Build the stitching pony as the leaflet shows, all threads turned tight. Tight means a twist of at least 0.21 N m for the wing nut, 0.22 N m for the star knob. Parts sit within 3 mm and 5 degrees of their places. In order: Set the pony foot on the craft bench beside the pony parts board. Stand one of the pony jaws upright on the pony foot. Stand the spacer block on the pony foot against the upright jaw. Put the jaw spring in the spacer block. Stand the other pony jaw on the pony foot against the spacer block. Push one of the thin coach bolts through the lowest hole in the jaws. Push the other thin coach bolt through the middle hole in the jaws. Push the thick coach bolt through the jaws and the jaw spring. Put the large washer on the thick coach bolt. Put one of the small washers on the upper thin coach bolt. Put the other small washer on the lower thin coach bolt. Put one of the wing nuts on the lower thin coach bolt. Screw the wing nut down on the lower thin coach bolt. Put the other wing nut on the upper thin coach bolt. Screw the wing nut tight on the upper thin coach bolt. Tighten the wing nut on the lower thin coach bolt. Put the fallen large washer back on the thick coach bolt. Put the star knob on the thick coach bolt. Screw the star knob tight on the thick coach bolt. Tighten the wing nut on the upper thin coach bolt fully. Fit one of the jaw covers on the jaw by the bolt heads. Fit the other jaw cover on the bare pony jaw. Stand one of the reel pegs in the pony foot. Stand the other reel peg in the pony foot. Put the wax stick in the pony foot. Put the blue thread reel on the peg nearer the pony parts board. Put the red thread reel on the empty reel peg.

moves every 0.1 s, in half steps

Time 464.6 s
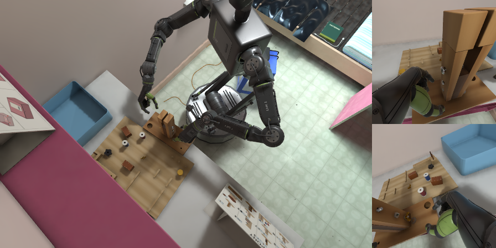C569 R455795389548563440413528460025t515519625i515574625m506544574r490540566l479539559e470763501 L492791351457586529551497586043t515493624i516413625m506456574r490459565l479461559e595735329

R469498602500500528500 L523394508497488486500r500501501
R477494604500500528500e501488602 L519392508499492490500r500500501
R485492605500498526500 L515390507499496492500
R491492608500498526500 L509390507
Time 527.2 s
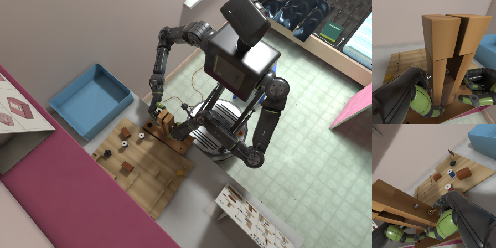C569 R473790368560526425420526445032t515514624i515579625m506543574r490540566l478539559e476771492 L482793355454582534559499581043t515493624i515414625m506456574r490460566l479461560e581762313

R505498498
hold
hold
Lt500495500i500505500
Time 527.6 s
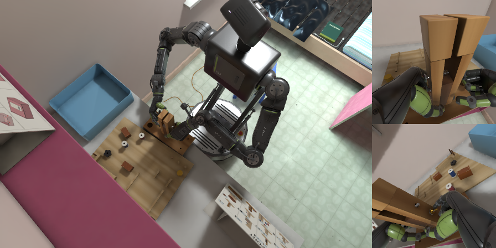C569 R474790368560526425420526445032t515514624i515579625m506543574r490540566l478539559e477772492 L481793355454582534559499581043t515493624i515414625m506456574r490460566l479461560e580762313

hold
Lt500495500i500505500
Lt500496500i500505500
Lt500496500i500505500
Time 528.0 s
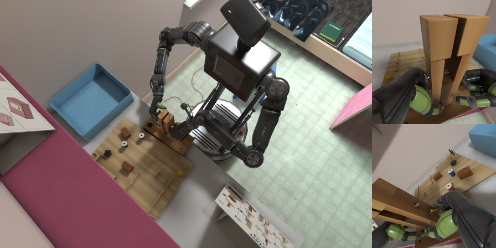C569 R474790368560526425420526445032t515514624i515579625m506543574r490540566l478539559e477772492 L481793355454582534559499581034t515487624i515420625m506456574r490460566l479461560e580762313

Lt500496500i500505500
Lt500496500i500499500
Lt500496500i500499500
Lt500500501i500502500
Lt501486498i501517497m500500498r500500499l500500499
Lt502472493i503531492m500500497r500500497l500500497
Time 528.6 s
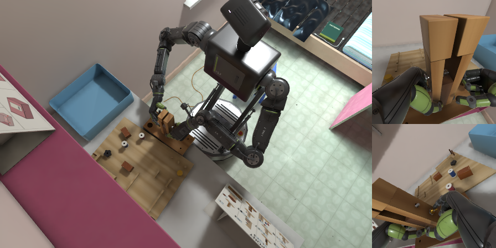C569 R474790368560526425420526445032t515514624i515579625m506543574r490540566l478539559e477772492 L481793355454582534559499581029t515483625i515422625m506456574r490460566l479461560e580762313

Lt504461487i505539487m500500497
Lm500500497r500500497
Lt504461486i506540486m500500497r500500497l501499498
Lm500500497l501499498
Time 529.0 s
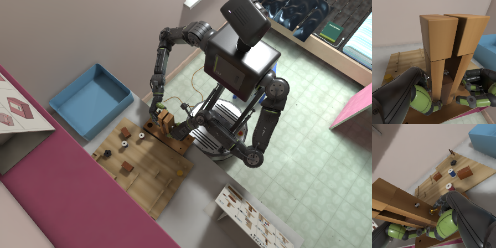C569 R474790368560526425420526445032t515514624i515579625m506543574r490540566l478539559e477772492 L481793355454582534559499581026t515481624i515423625m506456570r490460562l479460556e580762313

Lm500500497r500500497l501499498
Lm500500497r500499497l500500498
hold
Lm500500497r500499497l500500498
L503500499
L503502499
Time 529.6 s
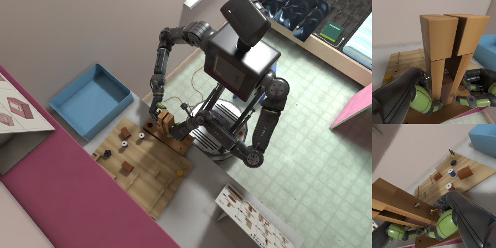C569 R474790368560526425420526445032t515514624i515579625m506543574r490540566l478539559e477772492 L481793355454582534559499581026t515481624i515423625m506456565r490459557l478460552e580762313

L503504499m500499498r500499499l500499499
L503506499
Le499498497
L503508499r500499499l500499499
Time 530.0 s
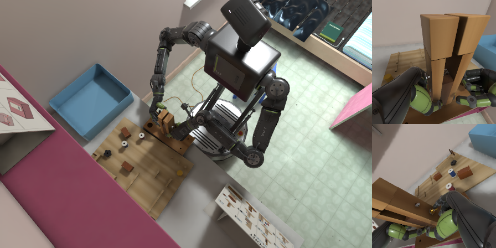C569 R474790368560526425420526445032t515514624i515579625m506543574r490540566l478539559e477772492 L481793355453581534559499581027t515481624i515423625m506455563r490458557l478459552e580762313

hold
hold
R505502503 L501512498
R508506507 L500516496
R507508508 L500520496
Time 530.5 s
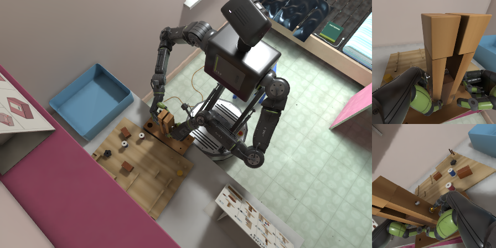C569 R475790369560526424420526445033t515514624i515581625m506543574r490540566l478539559e477772493 L481793355453581535559500581027t516481624i515423625m506455563r490458556l478458551e581762313

R507510508 L498524495499498497500
Ri499497500 L498524495
R503508504503498499500i499494500
Ri498493500
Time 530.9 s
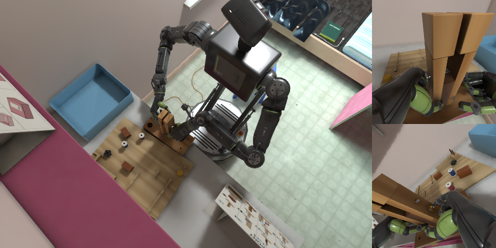C569 R475790369560526425420524445035t515514624i517585625m506543574r490540566l478539559e477771494 L481794355453581535559500581028t516483624i516425625m506455563r490458556l478458551e581763313

Ri498491500
Ri498491500
R504510505i497490499 L498522495
R507512508i497489499
Ri497488499 L498522495
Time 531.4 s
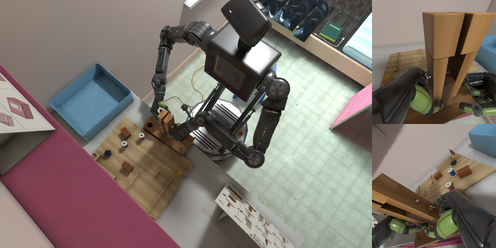C569 R475790370560526424420524444035t515514624i516585626m506543574r490540566l478539559e477771494 L481794355453581535559500581028t517484624i516426625m506455563r490458556l478458551e581763313

Ri497486499
Ri497485499
Ri497484498
Ri498483498
Ri498482498
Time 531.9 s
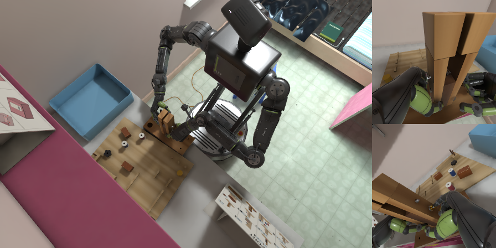C569 R475790369560526424420524444035t515514624i515584625m506543574r490540566l478539559e477771494 L481794355453581535559500581029t517484624i516427625m506455563r490458556l478458551e581763313

hold
R505512507i499481498
R508514511i499481498 L498522495
R512516516i499480497 L497522494
Ri499479497
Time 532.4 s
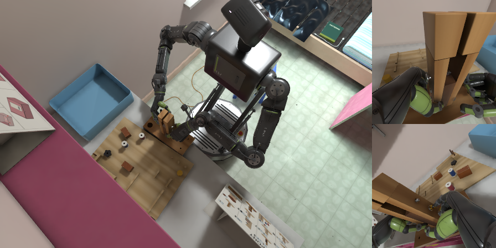C569 R476791370560525424420523444035t515514624i515584626m506543574r490540566l478539559e477770495 L481794354453581535559500580029t517485624i516428625m506455563r490458556l478458551e581762313

R509514512506500497500
Ri499476497
Ri499475496
Ri499474496
Ri500473496
Ri500472495
Ri500471495
Ri501471495
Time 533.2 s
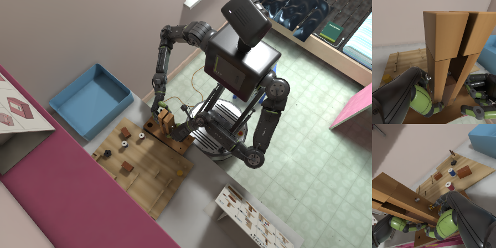C569 R476791370560526424420523444035t515514624i515584625m506543574r490540566l478539559e478771495 L481794354453581535559499580030t517486624i516429625m506455563r490458556l478458551e581762313

Ri501470494
R507512508 L500520496
R502506501i501470494 L501518498
R496502495i502471494 L504516500
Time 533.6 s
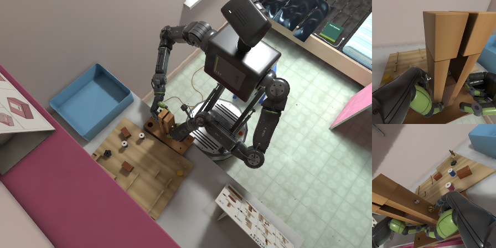C569 R475791369560526424420524445031t515514624i514577625m506543574r490540566l478539559e477771494 L481794355453581535559499580030t516486624i516429625m506455563r490458556l478458551e581762313

R489500499 L505514503
R484496505506500497500 L505512503
R479496514510500499500i502483495 L505512503
R482502517518502501500i501489497
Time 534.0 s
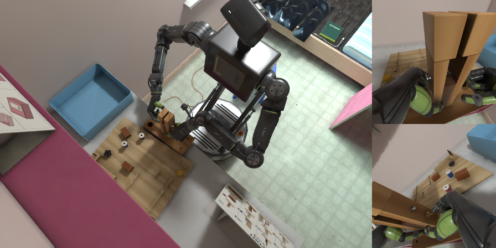C569 R471791370561530426421528446022t515514624i516558621m506543574r490540566l478539559e474768494 L481794355453581534559500581029t516485624i516427625m506455563r490458556l478458551e581763313

R493508512529502502500i500496499
R502504501532502504500i498517504
R505504496537502504500i498521504 Lt503459487
R507504495535502503500i499518503
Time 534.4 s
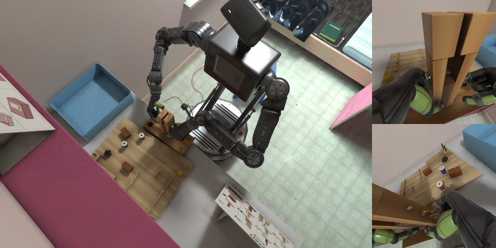C569 R471793371559548435419539455029t515514624i515573625m506544574r490540566l478539559e472769490 L481794355453581534559500581029t516485624i516427625m506455563r490458556l478458551e581763313

R511504492528502504500i500509501
R518502487520502504500
R523500483
R523498483i500501500
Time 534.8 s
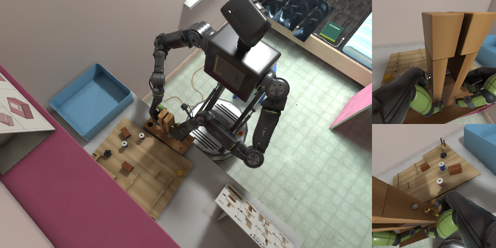C569 R474794368557556441418542461032t515514624i515579625m506544574r490540566l478539559e469773482 L481794355453581534559500581029t516485624i516427625m506455563r490458556l478458551e581763313

hold
R506498497
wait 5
R500500500
hold
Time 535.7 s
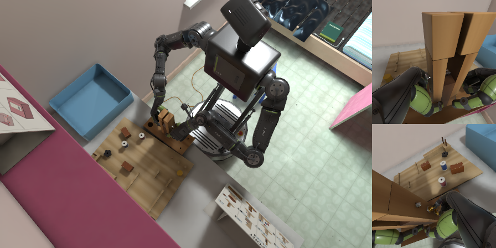C569 R475794368557556441418542461033t515514624i515579625m506544574r490540566l478539559e470774481 L481794355453581534559500581029t516485624i516427625m506455563r490458556l478458551e581763313

R500500500
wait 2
R500504500 L505518503
R499508497501500498500 L507522504
R499510497
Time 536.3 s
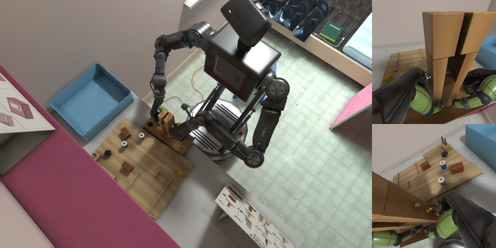C569 R475795368558556441418542461032t515514624i515578625m506544574r490540566l478539559e470774481 L481794355453581534559500581029t516485624i516427625m506455563r490458556l478458551e581763313

R501512498
R502514496501502498500
R502516496i499504500
R504514497i498506501
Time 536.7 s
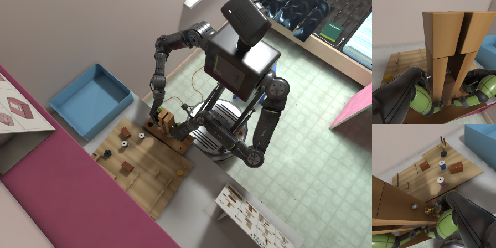C569 R474796367557556439418542461030t515514624i516574625m506544574r490540566l478539559e471775481 L481794355452581534559500581028t516484624i516426625m506455563r490458556l478458551e581763313

Ri498508501
Ri497510501
Ri497511501
R505512498i497512501
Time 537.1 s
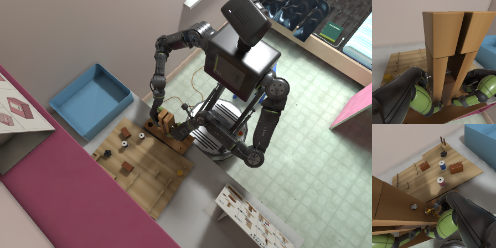C569 R474796367557556439418541461030t515514624i516574625m506544574r490540566l478539559e471775481 L481794355452581534559500581028t516484624i516426625m506455563r490458556l478458551e581763313

R505514498i497513500
R505518498i497514500 L504522502
R504522497
R504524497i496515500
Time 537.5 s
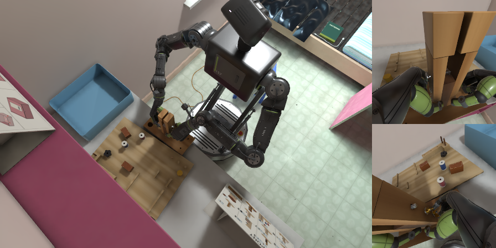C569 R474797367557556439418541461030t515514624i516574625m506544574r490540566l478539559e471775481 L481794355452581534559500581028t516484624i516426625m506455563r490458556l478458551e581763313

Ri496516500
Ri496518500
Ri495519500
Ri495520500
Ri495521500
R504522500i495522499 L503522499
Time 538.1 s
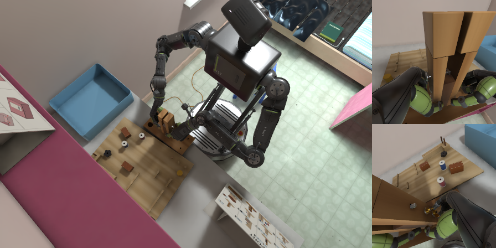C569 R474797367556555439418541461030t515514624i515575625m506544574r490540566l478539559e472775481 L481794355452581534559500581028t516484624i516426625m506455563r490458556l478458551e581763313

R506526501i495522499 L501522498
R506530501i495523499
R506532501i495524498
Ri494525498
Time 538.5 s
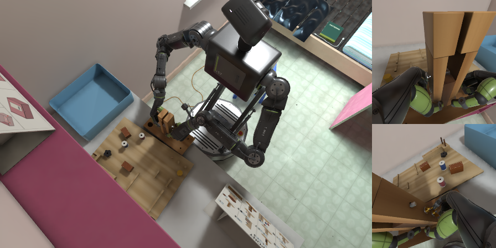C569 R474797367556555438417540460030t515514624i517575625m506544574r490540566l478539559e472776482 L481794355452581534559500581028t517484624i516426625m506455563r490458556l478458551e581763313

hold
Ri493526498
Ri492527498
R505528498 L501520498
R505522498i491527497 L503514499
R505514498i491528496 L503508499
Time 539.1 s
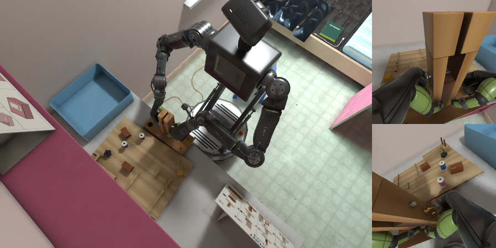C569 R474797367556555438417540460031t515514624i516576626m506544574r490540566l478539559e472776481 L481794355453581534559500581028t516484624i516426625m506455563r490458556l478458551e581763313

R503506499 L503508499e496496500
R500500500i492527496
R491498504 L504508500
R486492509i497508498
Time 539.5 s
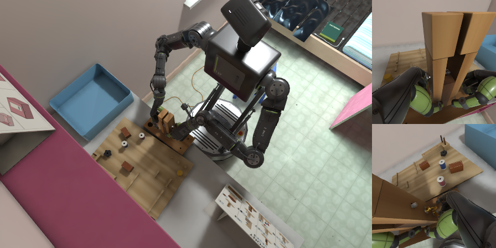C569 R474796368557556440418542461044t515514624i511603623m506544574r490540566l478539559e471775481 L481794355453581534559500581028t516484624i516426625m506455563r490458556l478458551e580762313

R480490516i503483502
R479492518500500500500i504477503
R486496513i504481502
hold
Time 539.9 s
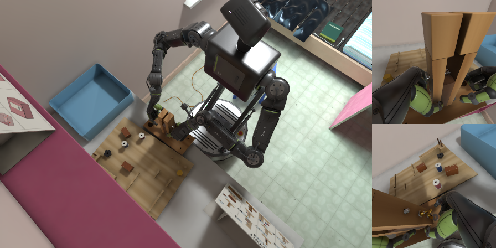C569 R470795371557556440418543462034t515514624i514583625m506544574r490540566l478539559e469771484 L481794355453582534559500581028t516484624i516426625m506455563r490458556l478458551e580762313

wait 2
Ri500499500
hold
R504500500501498503500
R507504504505494507500
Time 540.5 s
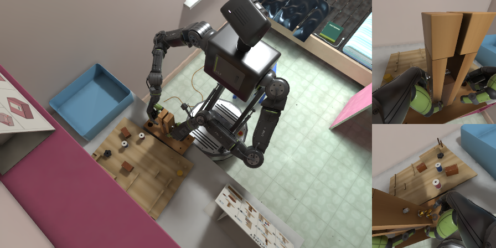C569 R470795371557557441418542461032t515514624i515579626m506544574r490540566l478539559e469771484 L481794355453581534559500581028t516484624i516426625m506455563r490458556l478458551e580762313

R508508507509490509500
R510510507509488509500
R510510507509488509500
R510508507509490509500 Lt504459487
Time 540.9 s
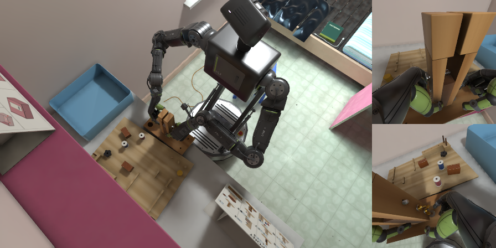C569 R471798373558565450419539457032t515514624i515579626m506544574r490540566l478539559e467769484 L481794355453581534559500581028t516484624i516426625m506455563r490458556l478458551e580762313

R511508506508490511500
R513512505508488511500
R517514502507492508500
R523514494503496504500
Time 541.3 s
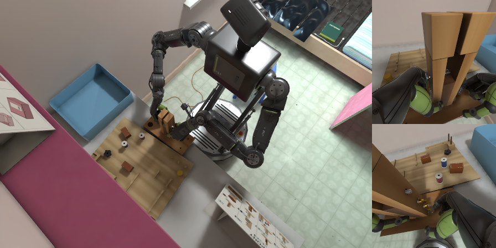C569 R474801374556570457419536453032t515514624i515579626m506544574r490540566l478539559e467769483 L481794355453582534559500581028t516484624i516426625m506455563r490458556l478458551e580762313

R525512488
R522512489
R516506491
R509502496502500501500
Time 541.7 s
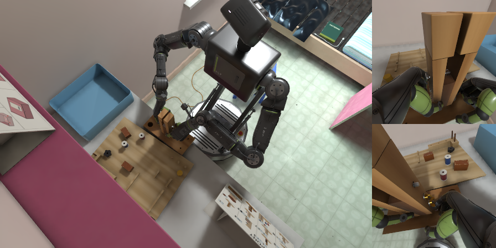C569 R478804372557571457420536453032t515514624i515579626m506544574r490540566l478539559e469773480 L481794355453581534559500581028t516484624i516426625m506455563r490458556l478458551e580762313

R503498499
hold
hold
R501502498
R499506497
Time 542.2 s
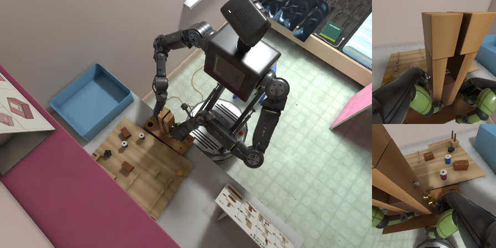C569 R478804372556571458420536453032t515514624i515579626m506544574r490540566l478539559e469773480 L481794355453581534559500581028t516484624i516426625m506455563r490458556l478458551e580762313

R497506501
R494502506
R491500513e492482514
R487500516
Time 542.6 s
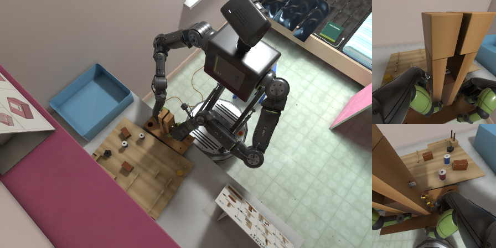C569 R476805373557571458420536453032t515514624i515578625m506544574r490540566l478539559e468772481 L481794355453581534559500581028t516484624i516426625m506455563r490458556l478458551e580762313

R483500518i499502500
R482500520
R480500521i499503500
R480500521
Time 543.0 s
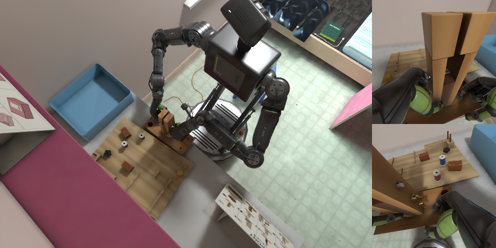C569 R472805377556571458420536453032t515514624i515578625m506544574r490540566l478539559e467767486 L481794355453581534559500581028t516484624i516426625m506455563r490458556l478458551e580762313

R480500521i499504500
R482498520
R488490514
R494478506
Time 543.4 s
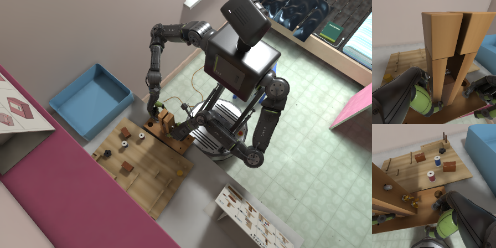C569 R468804381556571458419536453033t515514624i515581625m506544574r490540566l478539559e465762490 L481794355453581534559500581028t516484624i516426625m506455563r490458556l478458551e580762313

R493466505i500500499
R491462509i500498500
R494474506
R499488502
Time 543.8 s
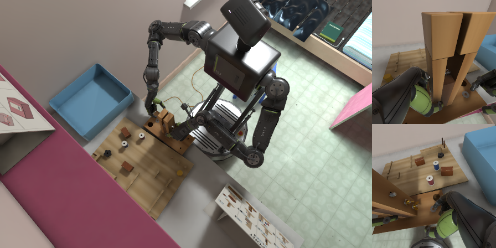C569 R466798383556571458419536453033t515514624i514580625m506544574r490540566l478539559e463758491 L481794355453582534559500581028t516484624i516426625m506455563r490458556l478458551e580762313

hold
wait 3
Rt500499500i500501500
Rt500494501i500508501
Rt500484501i500517500
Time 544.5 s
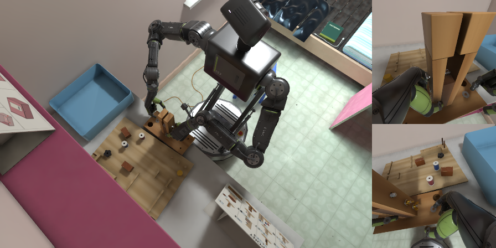C569 R466797383557571458419536453038t515511625i514584626m506544574r490540566l478539559e463758491 L481794355453582534559500581028t516484624i516426625m506455563r490458556l478458551e580762313

Rt500478499i501520499
Rt500480498i501518497
hold
Ri500505499
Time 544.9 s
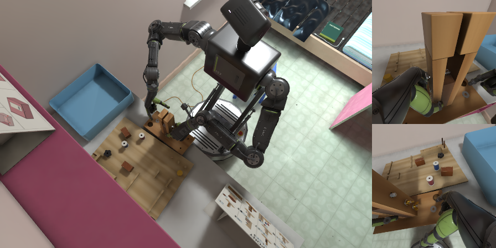C569 R466797383557571458419536453071t515488623i515605624m506544574r490540566l478539559e463758491 L481794355453582534559500581028t516484624i516426625m506455563r490458556l478458551e580762313

hold
hold
Rt500501500i500498500 Lt504461488i504535487
R502498496504496509500t500511502i500488502 Lt502480497i502518496
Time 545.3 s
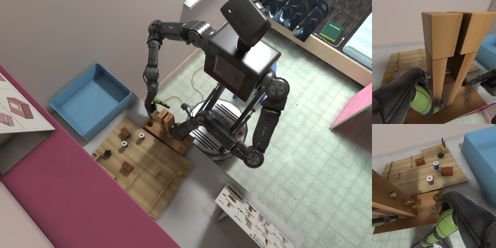C569 R466798383556571458419536453070t515489623i515604624m506544574r490540566l478539559e463758491 L481794355453582534559500581028t516484624i516426625m506455563r490458556l478458551e580762313

R499498493508492518500t500515501i500488501 Lt500501500i499500500
R499496488512488525500t500514499i500485495 Lt500502500i500498500
R500496487514486528500t500511493i500487489 Lt499504500i499496500
R500496487516486529500t501511487i501486483 Lt499511499i500489500m500501503r500501502l501501502
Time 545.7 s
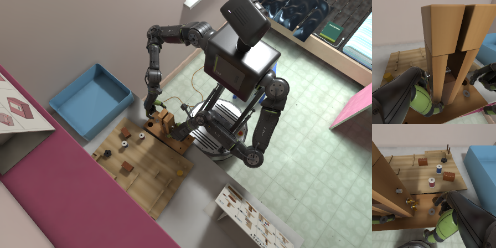C569 R465798381545584470418525448042t515507621i515584617m506544574r490540566l478539559e461761485 L481795355454582534558499581034t516488624i516422625m506455563r490458556l478458551e581762313

R501498489515486531500t501510484i501489487 Lt499510500i499487500m500501507r500501504l500501502
R501502489515486531500t501511488i501491493 L507494499500502500500t499505500i499493500m500502507r500503505l501502505
R501506489515486531500t500505494i500497499 L516488495t499499501m500500506r500501506l500501503
R500510487515486531500t500503498i500497500 L529484484i500502500m500500505l501502505
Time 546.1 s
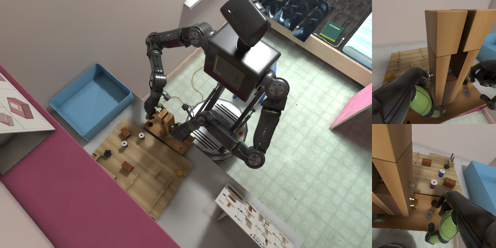C569 R464800379527595485420513441026t516518607i516574608m506544574r490540566l478539559e459764476 L484794355454582535559499581044t515494624i515413625m506457571r490460562l478460555e582762312

R499514488515486531500t500501499i500499500 L542480477t500498500r500499503l500501504
R501516489516486529500t501506499i501494498m500500498r500500498l501500499 L551464486505502507500r500500502l501501503
R501516489514488528500t500502499i500498499m499500500r500501500l501500500 L553448499509502514500r500500502l500500502
R503512490512490525500t501506499i501494498m500500498r500500498l501501499 L543440512510500515500m500500501e542486486
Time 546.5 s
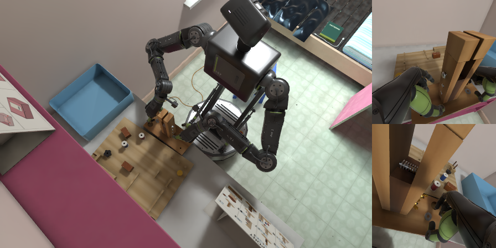C569 R463804377507600497425503434020t516522606i517570606m506543573r490540565l479539559e459768468 L494785352449577538560500580043t515493624i515414625m506457574r490460565l479461559e593760308

R501510494508492518500t500499500i500500501m500500501r500500501l500500501 L530442521511500513500r500500501e521486491
R499504497506494510500t500503500i500497500m500500499r500500498l500500499 L514450524509500512500e507492495
Rt500498501i499504502m500500502r500500501l500500501 L506462522507500508500e498498499
Rl500500501 L504478514
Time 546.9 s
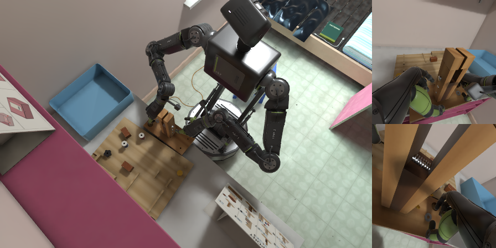C569 R462805376501600501427501432019t517523606i517569607m506543573r490540565l479539559e459769465 L496776357444571542559499580043t515493624i515414625m506457574r490460566l478461560e595758307

hold
hold
hold
L499498502495500504500
L498498504493500508500
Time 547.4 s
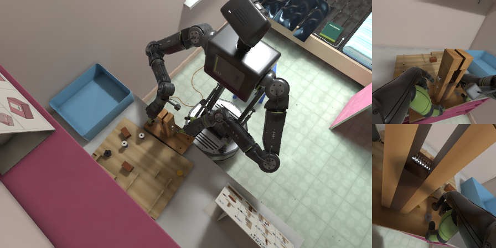C569 R463805376501600501427501432021t517522606i517572608m506543574r490540566l479539560e459769465 L496775357443571541559501580043t515493624i515414625m506457574r490460566l478461560e595758307

L499498506491502509500
L499498506491502509500
L496498507493500508500
L494498506495500504500
